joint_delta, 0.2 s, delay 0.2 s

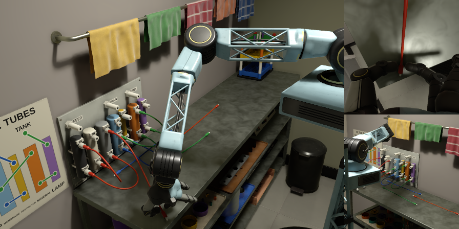R joints -29 85 54 93 -98 69 -129, 413 582 26, 28 -13 -95, -29 -96 5, 16, tips 0 -21 158, 30 124 157, 0 19 160, -30 123 158. Torso joints 743. Base. Camera -221 1161 867, 62 -64 -46, -73 -68 -4

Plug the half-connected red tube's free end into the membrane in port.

R487504486492491505514489t500505500i500500500m500495500r500502499 B500500500
